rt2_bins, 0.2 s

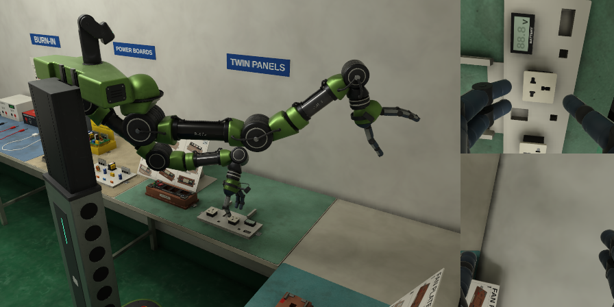R 597 -841 1366, 52 -63 -58, 37 -45 81, 126, tips 0 -75 146, 12 73 146, -12 74 147. L 452 -251 900, 4 -3 -100, -97 -22 -4, 54, tips 0 36 146, 12 -35 147, -12 -35 146. Base. Camera -551 -1365 1831, 61 68 -41, 74 -67 -2

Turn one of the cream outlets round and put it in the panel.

0 128 128 128 128 128 128 0 128 128 128 128 128 128 128 128 128 128 128 123 130 129 128 145 128 128 128 128 128 128 128 128 128 128 128 128
